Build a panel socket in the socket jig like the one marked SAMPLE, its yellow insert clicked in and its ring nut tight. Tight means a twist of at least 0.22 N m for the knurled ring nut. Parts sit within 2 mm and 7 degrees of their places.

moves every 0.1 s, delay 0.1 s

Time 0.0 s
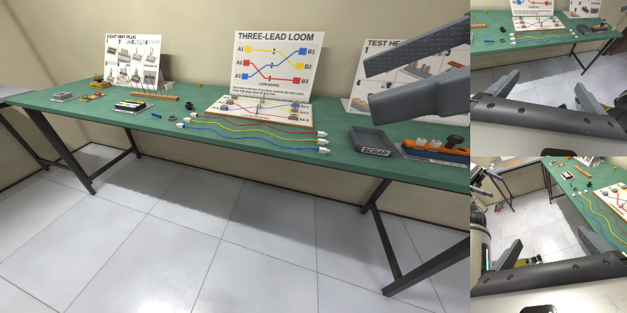C538 R530509291426552543547495588110e615538264 L425519285558551563570508429110e376558227 E509538

hold
E490503
E465512
E431523
E402533
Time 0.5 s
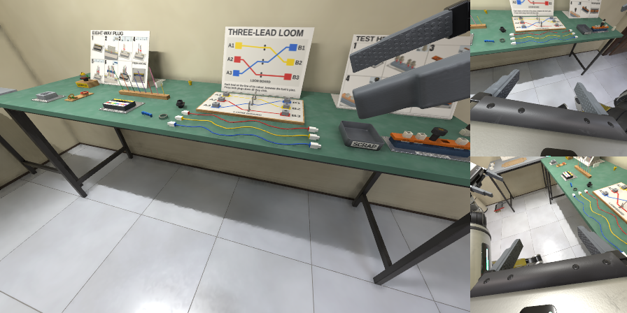C540 R522508294421552534536495593110e609537279 L419518276550551570578508438110e377557213 E502540

E387538
E391536
E414528
E448517
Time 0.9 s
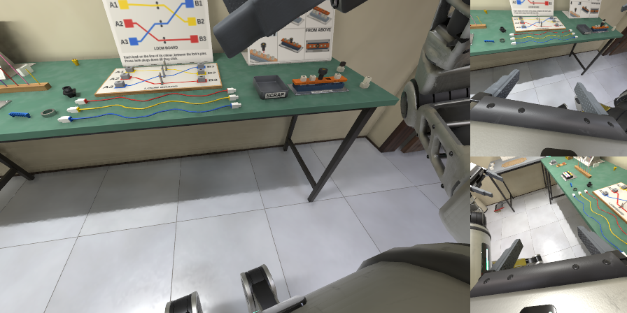C549 R488505299415552492488495599110e572533327 L406515234511551585598508483110e399553159 E474549

hold
hold
hold
hold
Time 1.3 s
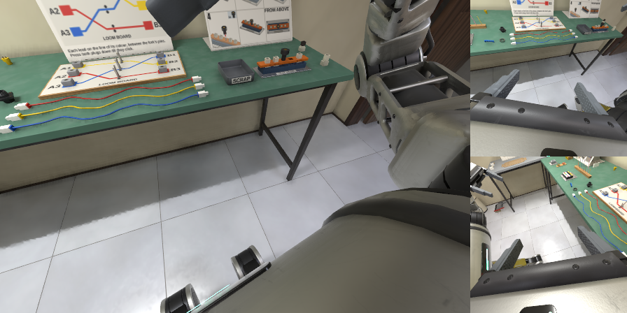C550 R484505299415552488483495598110e567533331 L406515230507551586599508488110e403553154 E471550

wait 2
R500499500 L500499500
R500496500e500496500 L500496500e500496500
R500490500e500489500 L500490500e500490500
R500483500e500483500 L500483500e500483500
R500477500e499478500 L500477500e499478500
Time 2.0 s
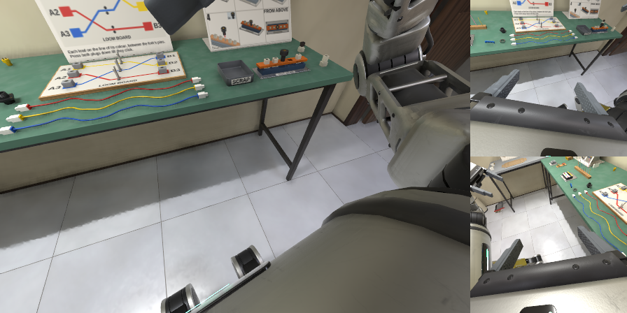C550 R484504299415552488483495598110e567533331 L406514230507551586599508488110e403553154 E471550

R500473500e498474501 L500473500e497473501
R500474500e498475501 L500474500e497474501
R500478500e499478500 L500478500e499478500
R500481500e501481500 L500481500e501481499
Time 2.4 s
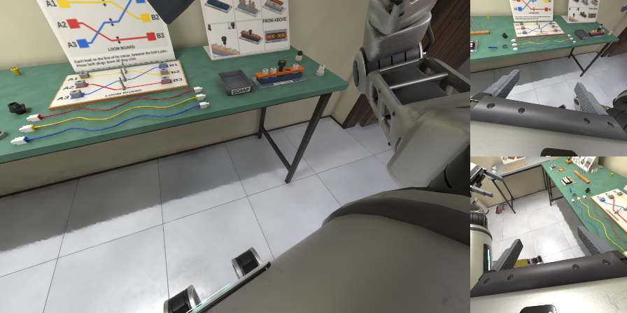C550 R484503299415552488483495598110e566531331 L406513230507551586599508488110e402550154 E471550

R500481500e501481500 L500481500e501481500
R500479500e500479500 L500479500e500479500
R500480500e500480500 L500480500e501480500
R500480500e500480500 L500480500e501480500
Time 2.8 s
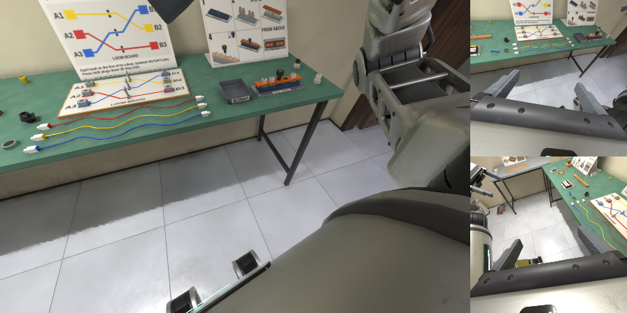C550 R484503299415552488483495598110e566531331 L406513230507551586599508488110e402550154 E471550

R500479500e500479500 L500479500e501479500
R500478500e500477500 L500478500e500478500
R500478500e500478500 L500478500e500478500
R500481500e501480499 L500481500e502480499
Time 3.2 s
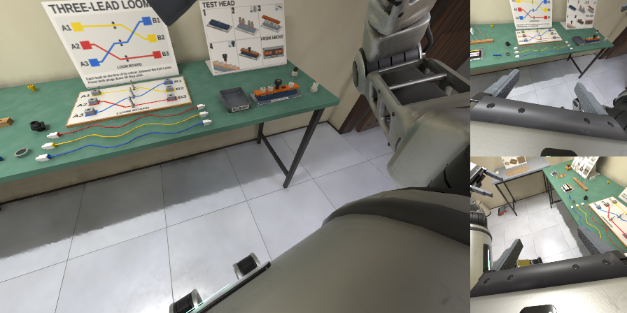C550 R484503299415552488483495598110e566532331 L406513230507551586599508488110e402552154 E471550

R500486500e503484499 L500486500e505485499
R500492500e503491499 L501492500e503492499
hold
hold
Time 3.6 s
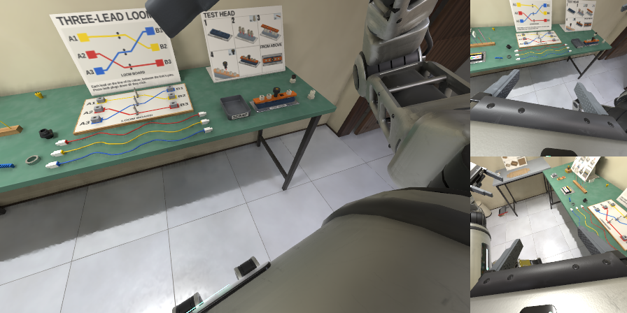C550 R484505299415552488483495598110e567533331 L406515230507551586599508488110e403553154 E471550

hold
hold
hold
B501500504
B502500511
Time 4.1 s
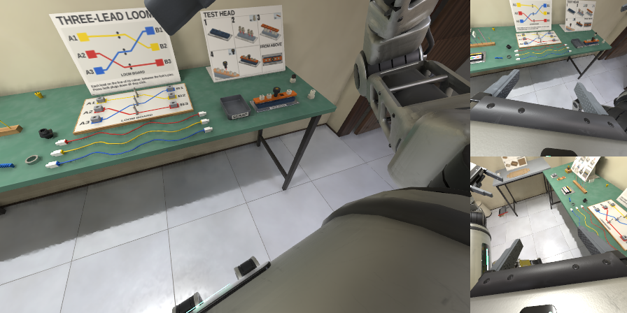C550 R484504299415552488483495598110e567533331 L406514230507551586599508488110e403553154 E471550

L499500500 B504500519
B505500527
B506500535
B508500543
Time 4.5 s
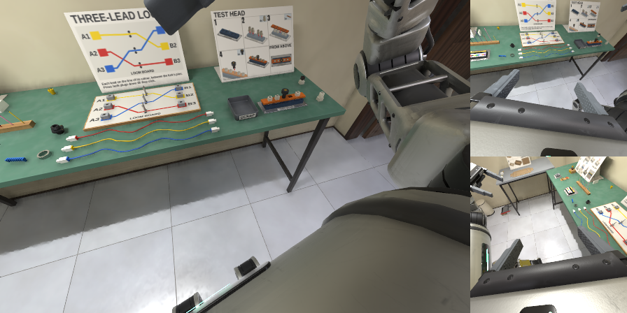C550 R484504299415552488483495598110e565533332 L406514230507551586599508488110e404553153 E471550

L500500499 B509501549
R499500500 B511501555
B512501561
B512500567
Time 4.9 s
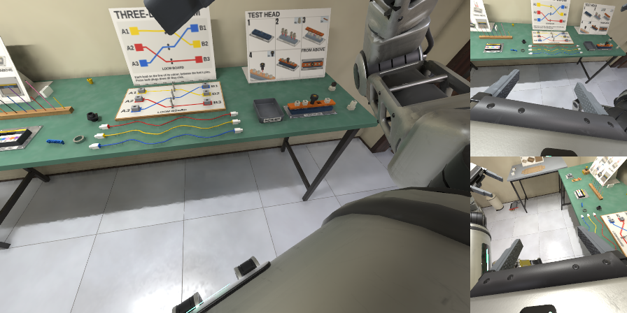C550 R484504299415552488483495598110e564533333 L406515229507551586599508488110e405553152 E471550

B513501571
B514501575
R499500500 B515501578
L500500500 B515501581
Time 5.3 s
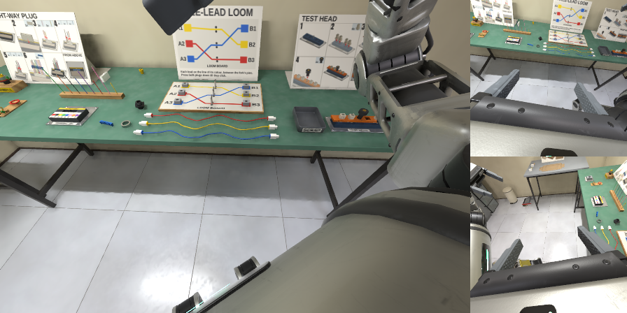C550 R484504299415552488483495598110e567533331 L406514229507551586599508488110e403553154 E471550

B515501582
B515501583
B516501584
B516501583
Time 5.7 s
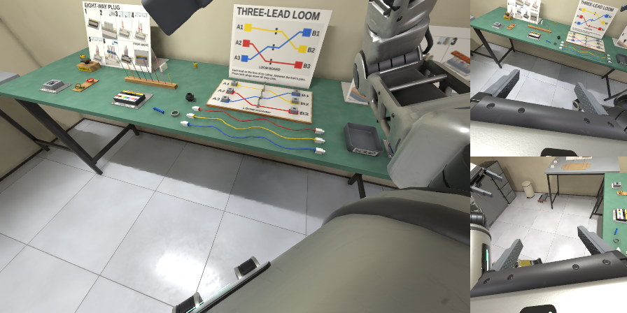C550 R484504299415552488483495598110e563533334 L406514229507551586599508488110e405553151 E471550

B515501581
B514502579
B514502576
B514501573
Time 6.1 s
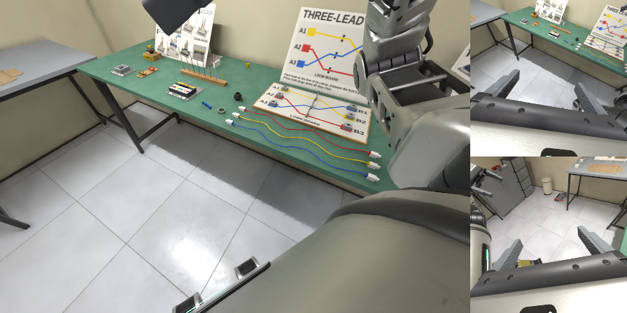C550 R484504299415552488483495598110e567533331 L406514229507551586599508488110e403553154 E471550

B513500568
B512500563
B511501557
B509501551
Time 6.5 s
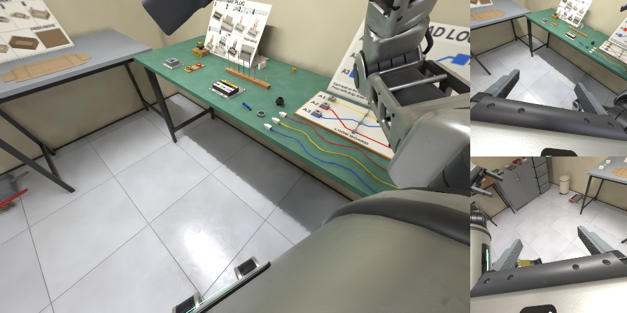C550 R484504299415552488483495598110e564533333 L406514229507551586599508488110e404553152 E471550

B508500544
B507500537
L500500501 B506500530
B504500522
